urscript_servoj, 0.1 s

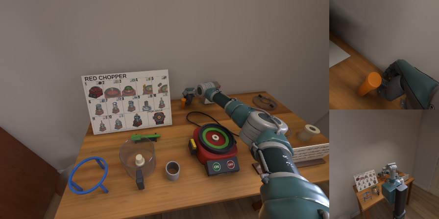R joints 72 35 -77 47 77 -34 5, 788 -260 19, 17 9 -98, 98 12 18, 21, tips 15 22 124, 15 72 125, 7 44 74, -10 41 66, -21 39 59. Torso joints 685. Base. Camera 136 -16 553, 74 -11 -67, -15 -99 0
servoj([1.2607, 0.6075, -1.3406, 0.8139, 1.3526, -0.6003, 0.0799])
rq_move(199)
set_thumb([0.015, 0.022, 0.124])
set_index([0.015, 0.072, 0.125])
set_middle([0.007, 0.044, 0.074])
set_ring([-0.010, 0.041, 0.066])
set_little([-0.021, 0.039, 0.059])
set_torso([0.685])
set_base([0.000, 0.000, 0.0000])

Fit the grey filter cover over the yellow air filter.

servoj([1.2558, 0.6027, -1.3402, 0.8060, 1.3542, -0.5959, 0.0758])
rq_move(200)
set_thumb([0.015, 0.023, 0.125])
set_index([0.015, 0.070, 0.125])
set_middle([0.006, 0.044, 0.074])
set_ring([-0.010, 0.041, 0.067])
set_base([0.000, 0.000, 0.0001])
